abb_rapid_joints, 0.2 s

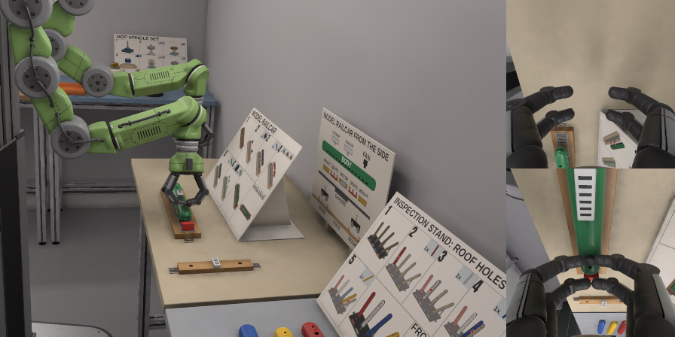R joints -19 6 7 95 109 141 124, 466 -132 63, 5 -26 -96, 97 26 -1, 10, tips 18 -14 131, 18 12 131, -18 9 130, -18 -8 130. L joints 14 -28 69 61 134 128 -45, 438 290 98, 1 0 -100, 96 27 1, 45, tips 18 31 131, 18 -31 130, -18 -31 131, -18 30 130. Torso joints 831. Base. Camera 589 -1543 681, 3 94 -33, 100 0 9
T_ROB_R: MoveAbsJ [-19.2,6.4,6.8,95.1,109.1,141.2,124.1], vmax, fine, tool0;
T_ROB_R: g_MoveTo 9.9;
T_ROB_R: Set_thumb [18.4,-13.9,131.1];
T_ROB_R: Set_index [18.4,12.0,131.0];
T_ROB_R: Set_middle [-18.4,8.5,129.8];
T_ROB_R: Set_ring [-18.4,-7.6,129.9];
T_ROB_L: MoveAbsJ [14.5,-27.8,69.5,61.2,134.0,128.5,-45.0], vmax, fine, tool0;
T_ROB_L: g_MoveTo 45.4;
T_ROB_L: Set_thumb [18.4,30.6,130.7];
T_ROB_L: Set_index [18.4,-30.8,130.4];
T_ROB_L: Set_middle [-18.4,-30.9,130.6];
T_ROB_L: Set_ring [-18.4,30.4,130.3];
Set_torso [830.6];
Set_base [0.0,0.0,0.0];

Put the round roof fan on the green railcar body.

T_ROB_R: MoveAbsJ [-19.2,6.4,6.7,95.1,109.2,140.9,124.2], vmax, fine, tool0;
T_ROB_R: g_MoveTo 11.3;
T_ROB_R: Set_thumb [18.4,-15.1,130.9];
T_ROB_R: Set_index [18.4,12.8,130.7];
T_ROB_R: Set_middle [-18.4,9.8,129.8];
T_ROB_R: Set_ring [-18.4,-8.6,129.9];
T_ROB_L: g_MoveTo 45.7;
T_ROB_L: Set_thumb [18.6,30.7,130.9];
T_ROB_L: Set_index [18.4,-30.4,130.3];
T_ROB_L: Set_middle [-18.4,-30.4,130.5];
T_ROB_L: Set_ring [-18.4,30.7,130.4];
Set_base [0.1,-0.1,0.0];
